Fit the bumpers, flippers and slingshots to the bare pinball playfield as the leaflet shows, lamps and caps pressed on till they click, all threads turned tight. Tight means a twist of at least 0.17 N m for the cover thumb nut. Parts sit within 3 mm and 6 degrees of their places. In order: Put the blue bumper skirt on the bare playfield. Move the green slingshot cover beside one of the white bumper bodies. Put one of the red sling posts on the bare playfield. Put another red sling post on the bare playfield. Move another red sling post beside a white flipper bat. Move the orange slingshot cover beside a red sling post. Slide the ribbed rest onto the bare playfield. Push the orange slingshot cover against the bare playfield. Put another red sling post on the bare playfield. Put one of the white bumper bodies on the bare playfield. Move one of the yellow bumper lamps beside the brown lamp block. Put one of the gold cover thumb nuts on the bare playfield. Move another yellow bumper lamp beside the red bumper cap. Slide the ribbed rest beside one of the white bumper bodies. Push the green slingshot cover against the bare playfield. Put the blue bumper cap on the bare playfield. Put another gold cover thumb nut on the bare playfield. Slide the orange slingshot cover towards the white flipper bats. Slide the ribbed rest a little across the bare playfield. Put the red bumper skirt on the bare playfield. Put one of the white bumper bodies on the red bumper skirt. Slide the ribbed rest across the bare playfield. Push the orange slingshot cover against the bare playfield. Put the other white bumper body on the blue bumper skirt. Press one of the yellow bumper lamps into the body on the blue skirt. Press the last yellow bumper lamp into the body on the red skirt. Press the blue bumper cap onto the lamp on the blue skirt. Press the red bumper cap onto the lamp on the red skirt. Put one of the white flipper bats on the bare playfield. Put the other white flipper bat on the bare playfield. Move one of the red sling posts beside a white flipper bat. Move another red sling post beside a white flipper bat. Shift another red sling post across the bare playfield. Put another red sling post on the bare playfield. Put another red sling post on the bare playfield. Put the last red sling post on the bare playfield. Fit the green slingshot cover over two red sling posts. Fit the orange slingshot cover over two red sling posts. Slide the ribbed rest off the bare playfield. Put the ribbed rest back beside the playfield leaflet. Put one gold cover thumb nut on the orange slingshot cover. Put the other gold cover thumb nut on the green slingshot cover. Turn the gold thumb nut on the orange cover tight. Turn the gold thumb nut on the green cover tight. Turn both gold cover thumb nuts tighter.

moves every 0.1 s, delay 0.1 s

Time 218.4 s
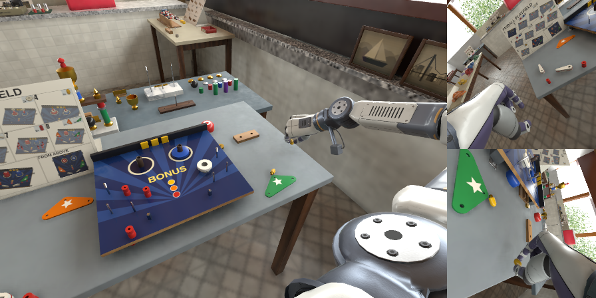C540 R562620409508587549402499517001t515535624i516558626m507545564r490542557l478541552e611548314 L362582225500600500554500416016t516474624i515432626m506456574r490460566l479461560e409529130 E461540

R470496544m500500502
R469500546
R469500546t501508498i501493498
R469500545t501510498i501491498
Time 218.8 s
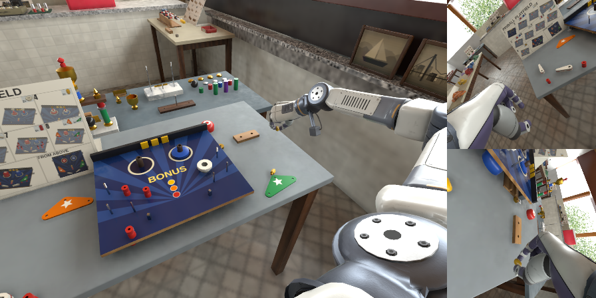C540 R549620429508587549402499517001t515535624i516559626m507544566r490542559l478541553e600559328 L362582225500600500554500416016t516474624i515432626m506456574r490460566l479461560e409529129 E461540

R471504542501500499500t501511497i501490497m500500499r500500499l501500499
R474512537t501511497i502488497m500500498r500501498
R482518527t501512496i502487496l500500498
R491519514m500500498r500501498
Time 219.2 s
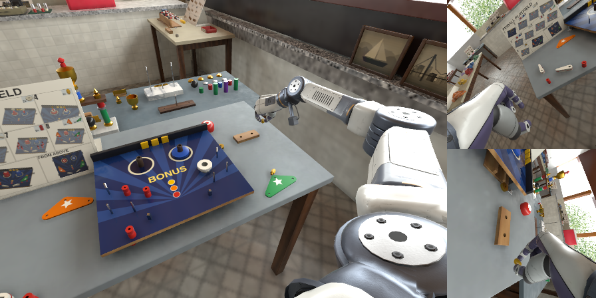C540 R541624441508587549401500517001t515536624i516558626m507545564r490543557l479541552e584568340 L362582225500600500554500416016t515474624i515432626m506456574r490460566l479461560e409529129 E461540

R498516504t501511496i502489496
R500513500t501507498i501493498
R500510499t501506498i501494498m500500501r500499501l501500501
R500508500m500500502r500499502l501500502
